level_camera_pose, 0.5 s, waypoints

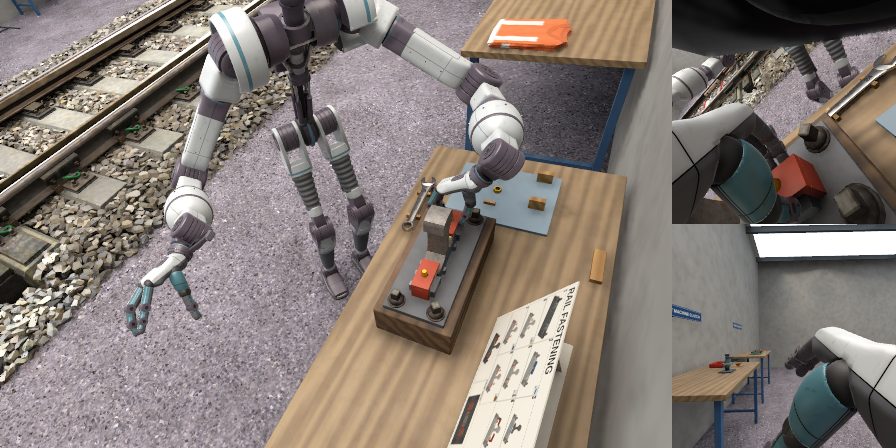R -562 838 555, 15 60 -79, -61 -57 -55, 119, tips 21 -14 152, 30 130 154, 6 130 155. L 184 942 891, -9 98 -17, 88 0 -48, 43, tips 20 -25 153, 30 -88 155, 6 -88 155. Base. Camera 1112, -12 71 69, 99 17 0
R360709389515560421439443445119t500500500i500500500m500500500 L546735473491598483588500452043t500500500i500500500m500500500 B500500500

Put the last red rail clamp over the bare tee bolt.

R359709389 L546735473491598483588500452055t500507500i500491500m500492500
